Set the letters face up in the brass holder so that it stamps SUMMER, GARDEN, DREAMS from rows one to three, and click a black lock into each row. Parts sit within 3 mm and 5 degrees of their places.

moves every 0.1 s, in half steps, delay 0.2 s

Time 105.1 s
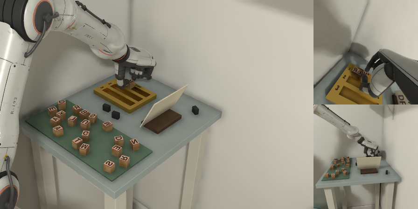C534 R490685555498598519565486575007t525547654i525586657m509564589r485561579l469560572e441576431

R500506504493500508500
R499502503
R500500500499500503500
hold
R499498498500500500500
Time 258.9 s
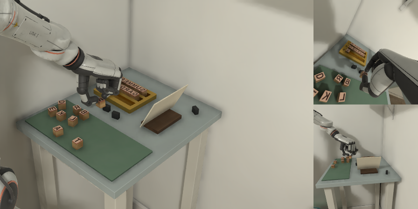C534 R469675508508600503572492569005t525548655i526583657m509564589r486560580l469560572e425563392

R504498523504462500500
R504498518504470500500
R504496514503476501500
R504496514503478501500
R504498514503480501500
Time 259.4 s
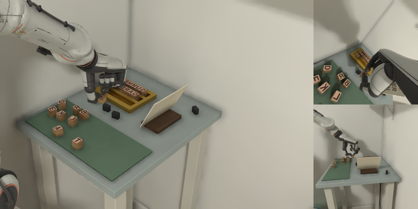C534 R469675515507599507543491590005t525548655i526583657m509564589r486560580l469560572e426563393

R503502512502482499500
R503500512500482500500
R503498512500480500500
R502500514501476502500
R501500517501474502500
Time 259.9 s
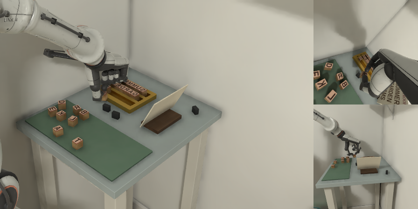C534 R470674519507599509525490596005t525548655i526583657m509564589r486560580l469560572e428563396

R504498523502470499500
R504500529502462499500
R504502533503456501500
R507502541503450501500
R510504546503446501500
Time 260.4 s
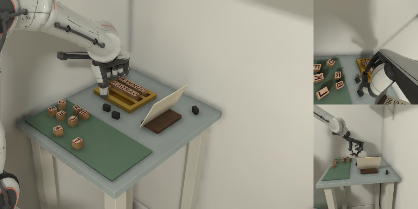C534 R471675525505599510496490599005t525548655i526583657m509564589r486560580l469560572e432565404

R509506549501444502500
R509508549501444502500
R509510544503448501500
R508510538503456501500
R507510530501468502500
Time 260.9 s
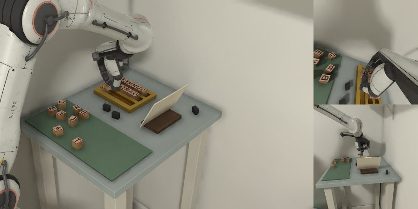C534 R473676539499599512447490584005t525548655i526583657m509564589r486560580l469560572e445573423

R505510522501478502500
R503508512501486502500
R502506504
R502504499
hold
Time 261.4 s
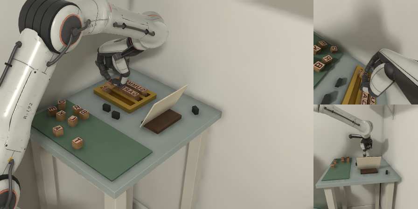C534 R474679545496599512428489569005t525548655i526583657m509564589r486560580l469560572e453584436

hold
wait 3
R499498498500498500500
hold
hold
R499504498501498502500
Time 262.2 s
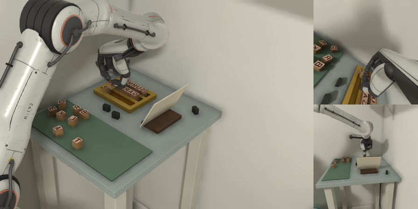C534 R474680545496599512428488569005t525548655i526583657m509564589r486560580l469560572e454584436

R499510498503494503500
R499516498508496499500
R498516496510500493500
R498514495
R498510496503500497500
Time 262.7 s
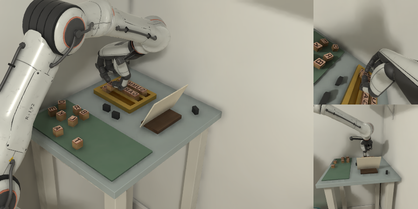C534 R474682546495599515426486566005t525548655i526583657m509564589r486560580l469560572e455585437

R501506497
R498500496
R498498496
R496498495
R498498496497500503500
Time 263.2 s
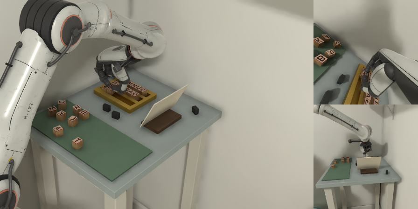C534 R474685545498598518426487566005t525548655i526583657m509564589r486560580l469560572e454584436

R501498497494500505500
R503500501491498509500
R503502501487498510500
R503504503489500509500
R503504501493500508500
